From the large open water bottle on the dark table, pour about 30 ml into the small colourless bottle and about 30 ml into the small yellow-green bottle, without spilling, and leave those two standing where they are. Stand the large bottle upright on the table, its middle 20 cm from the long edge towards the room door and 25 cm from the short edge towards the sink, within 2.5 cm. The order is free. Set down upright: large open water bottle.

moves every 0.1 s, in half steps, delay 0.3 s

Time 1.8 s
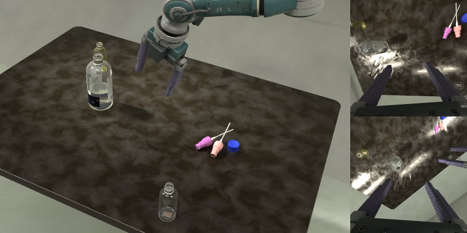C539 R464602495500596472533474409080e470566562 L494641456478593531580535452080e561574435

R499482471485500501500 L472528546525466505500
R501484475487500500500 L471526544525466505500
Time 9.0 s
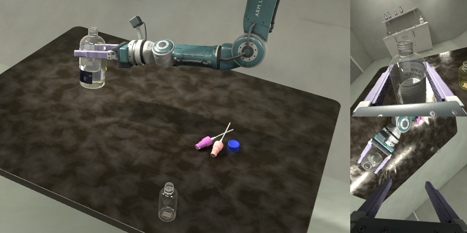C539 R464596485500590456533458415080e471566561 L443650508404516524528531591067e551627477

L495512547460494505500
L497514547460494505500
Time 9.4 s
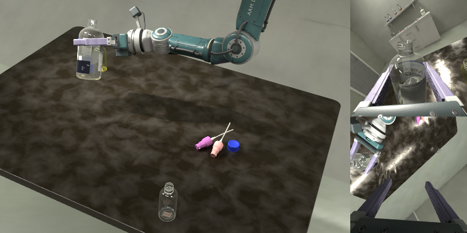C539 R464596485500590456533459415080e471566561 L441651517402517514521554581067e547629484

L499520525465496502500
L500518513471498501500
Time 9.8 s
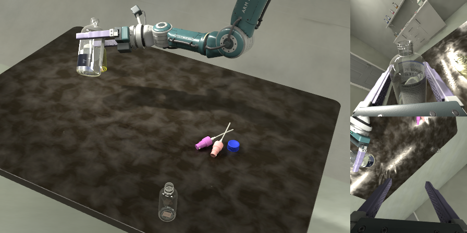C539 R464596485500590456533459415080e471566561 L441654524402517505517574565067e545629493

hold
L500502500497500499500
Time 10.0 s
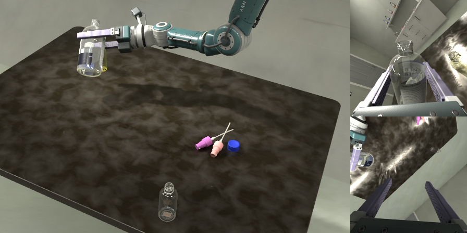C539 R464596485500590456533459415080e471566561 L441655525402517503516579559067e544629494

hold
hold
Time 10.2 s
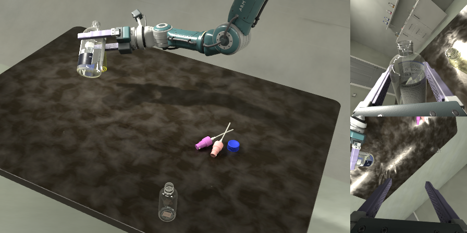C539 R464596485500590456533458415080e471566561 L441656525402517503516581556067e544629494

L500502500491500500500
L500506500485500501500
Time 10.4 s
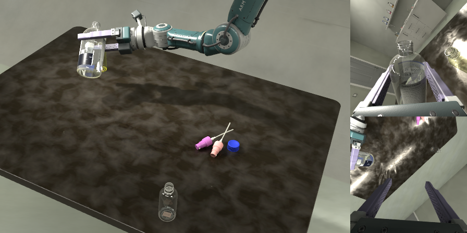C539 R464596485500590456533458415080e471566561 L441656525402518503516581556067e544629494

L500510500474500502500
L503514501468500503500
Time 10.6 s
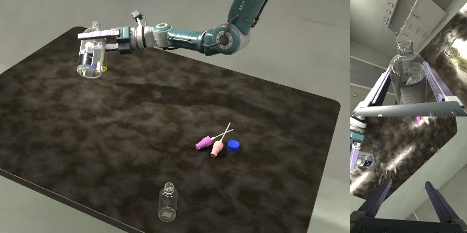C539 R464596485500590456533458415080e471566561 L441657525402518503516582555067e544629494

L503518501463500503500
L504522503463500503500
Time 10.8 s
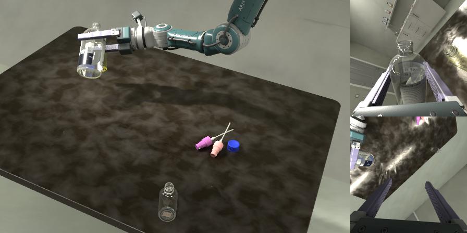C539 R464596485500590456533458415080e471566561 L441657525402517502516584551067e543629495

L502522504465500502500
L502520504471500501500
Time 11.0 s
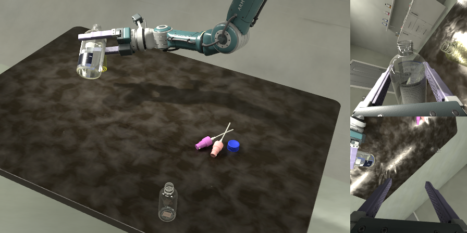C539 R464596485500590456533458415080e471566561 L441659525401516500515590542067e542628496

L500516504478500500500
L501514502482500500500
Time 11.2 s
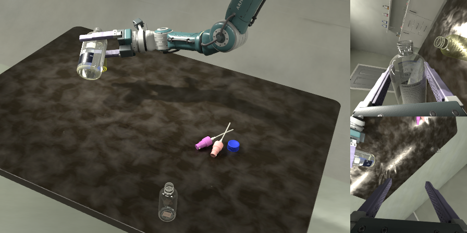C539 R464596485500590456533458415080e471566561 L441661525401515498514594531067e541628497

L502510504487500500500
L501508502491500500500
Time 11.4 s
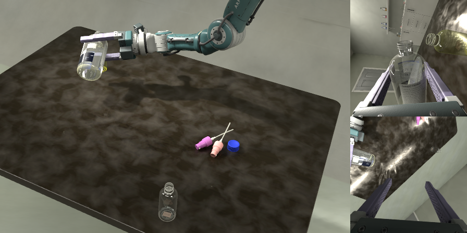C539 R464596485500590456533458415080e471566561 L442663526401515496513597521067e540627499

hold
hold
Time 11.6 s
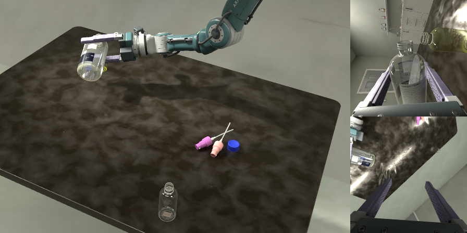C539 R464596485500590456533458415080e471566561 L442664526401514496513598517067e539627500

hold
hold
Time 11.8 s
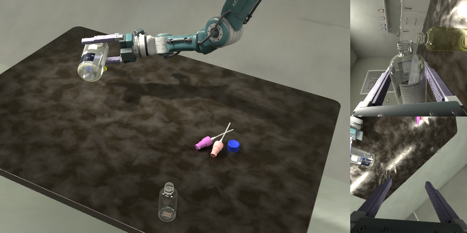C539 R464596485500590456533458415080e471566561 L442665526401514496513598514067e539627500

hold
hold
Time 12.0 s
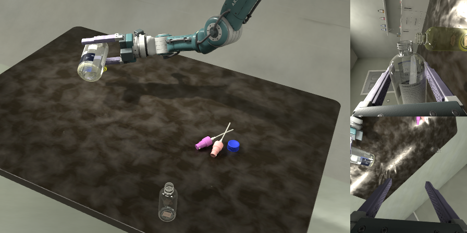C539 R464596485500590456533458415080e471566561 L442665526401514496513598514067e539627500

hold
hold
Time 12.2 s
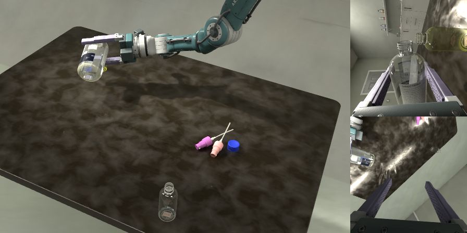C539 R464596485500590456533458415080e471566561 L442664526401514496513598514067e539627500

hold
hold
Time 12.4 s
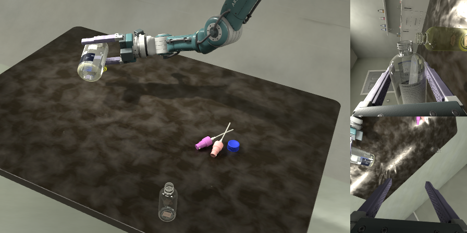C539 R464596485500590456533458415080e471566561 L442665526401514496513598514067e539627500

hold
hold
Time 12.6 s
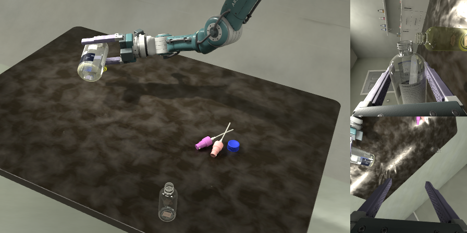C539 R464596485500590456533458415080e471566561 L442665526401514496513598514067e539627500

L500500500497500499500
L500500500496500500500
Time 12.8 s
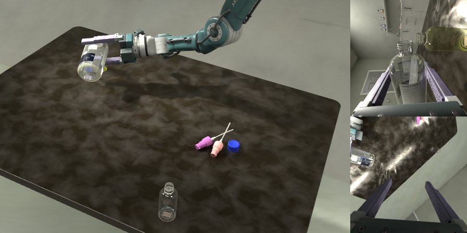C539 R464596485500590456533458415080e471566561 L442665526401514496513598514067e539627500

L499500503494500501500
L499498503492500502500
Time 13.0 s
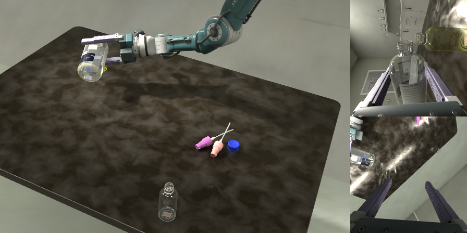C539 R464596485500590456533458415080e471566561 L442665526401514496513598514067e539627500

L499498503491500500500
L500496500489500501500
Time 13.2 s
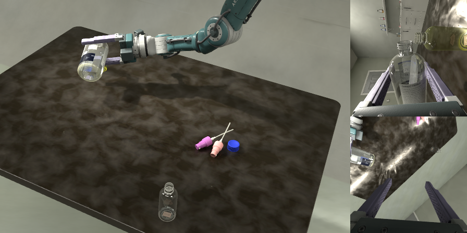C539 R464596485500590456533458415080e471566561 L442665526401514495513598513067e539627500

L500496500488500499500
L500494500489500501500
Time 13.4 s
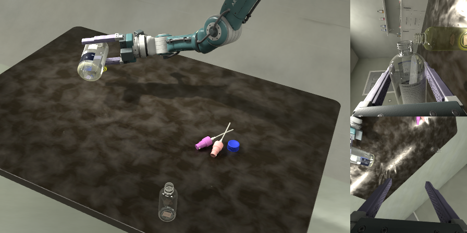C539 R464596485500590456533458415080e471566561 L442665527401513495513599511067e538627501

L498494501491500500500
L498496501491500500500
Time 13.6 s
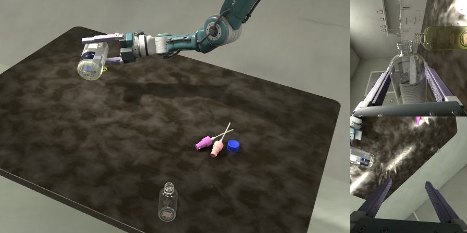C539 R464596485500590456533458415080e471566561 L442664527401513494513599507067e538627501

L500496500
L500498500494500501500
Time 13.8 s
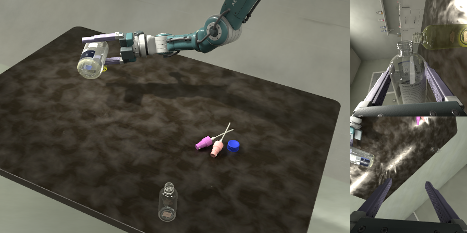C539 R464596485500590456533458415080e471566561 L442664527401513494513599504067e539627501

hold
hold
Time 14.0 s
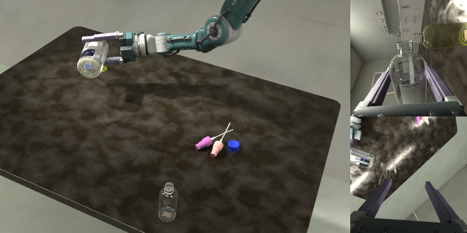C539 R464596485500590456533458415080e471566561 L442663527401513494513599501067e539627501

hold
L500498500
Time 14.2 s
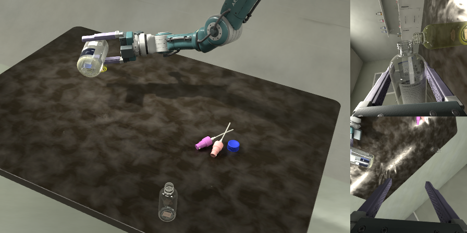C539 R464596485500590456533458415080e471566561 L442663527401513493513599500067e539627502

hold
hold
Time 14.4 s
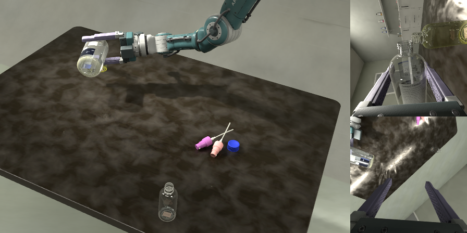C539 R464596485500590456533458415080e471566561 L442663527401512493512599500067e538627502

hold
hold
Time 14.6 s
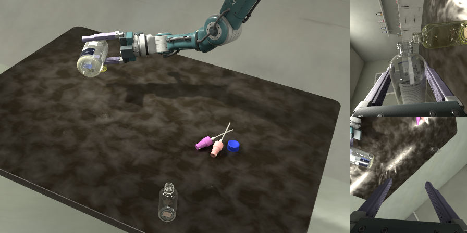C539 R464596485500590456533458415080e471566561 L442663527401512493512599500067e539627502

L500498500497500499500
hold
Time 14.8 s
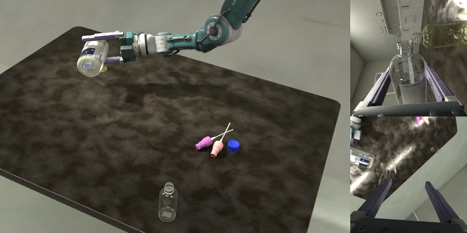C539 R464596485500590456533458415080e471566561 L442663527401512493512599500067e539627502

hold
hold
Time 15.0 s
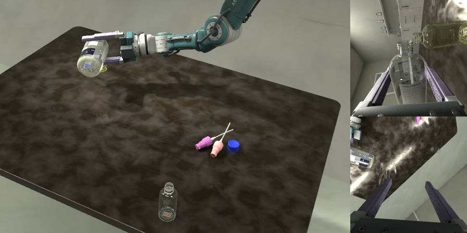C539 R464596485500590456533458415080e471566561 L442663527401512493512599500067e539627502

hold
hold
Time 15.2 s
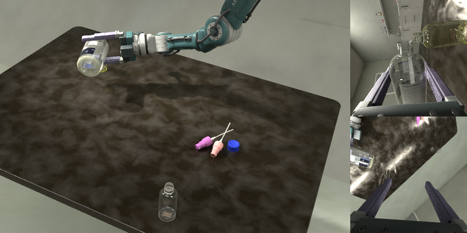C539 R464596485500590456533458415080e471566561 L442663527401513493513599499067e539627502

hold
hold
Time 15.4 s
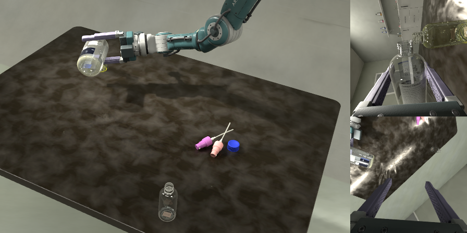C539 R464596485500590456533458415080e471566561 L442663527401513493513599499067e539627501

hold
hold
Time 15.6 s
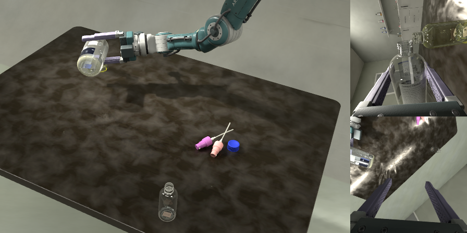C539 R464596485500590456533458415080e471566561 L442663527401513493513599499067e539627501

hold
hold
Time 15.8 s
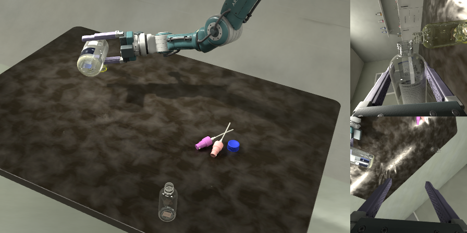C539 R464596485500590456533458415080e471566561 L442663527401513493513599499067e539627501

hold
L500498500498500501500
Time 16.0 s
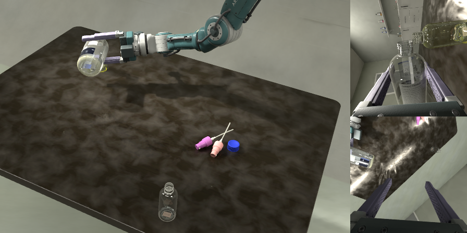C539 R464596485500590456533458415080e471566561 L442663527401513493513599499067e539627501

hold
hold
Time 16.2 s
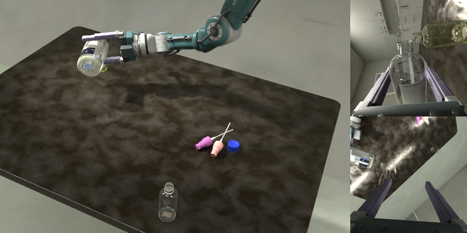C539 R464596485500590456533458415080e471566561 L442663527401513493513599499067e539627501

L500500500498500501500
hold
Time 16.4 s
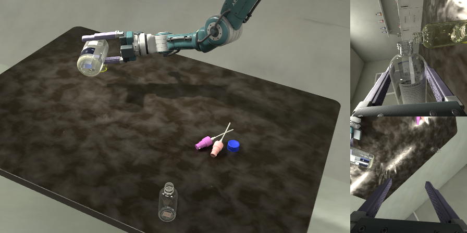C539 R464596485500590456533458415080e471566561 L442663527401512493512599498067e539627501

hold
L497498499
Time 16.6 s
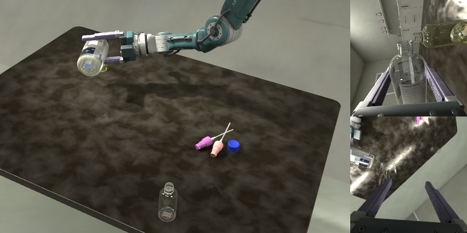C539 R464596485500590456533458415080e471566561 L442663527401512493512599498067e539627502

L497498499497500499500
hold
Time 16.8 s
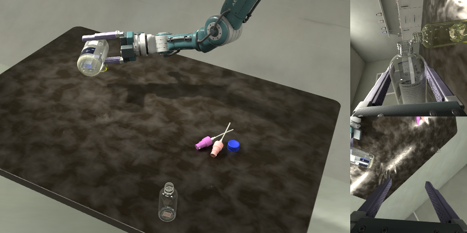C539 R464596485500590456533458415080e471566561 L442663527401512493512599498067e539627502

hold
hold
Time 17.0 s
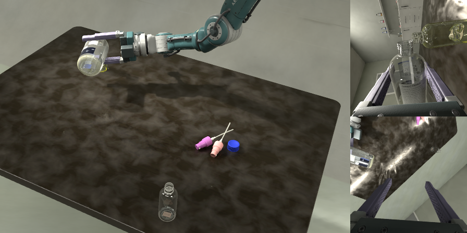C539 R464596485500590456533458415080e471566561 L442663527401512493512599498067e539627502

hold
L500500500503500501500
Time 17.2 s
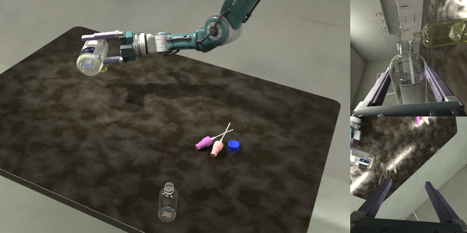C539 R464596485500590456533458415080e471566561 L442663527401512493512599497067e539627502

L500502500506500499500
L500506500509500500500
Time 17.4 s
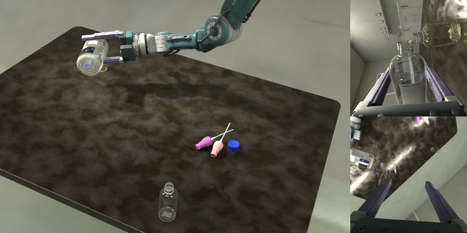C539 R464596485500590456533458415080e471566561 L442663527401512493512599497067e539627502

L500506500511500499500
L500506500513500500500
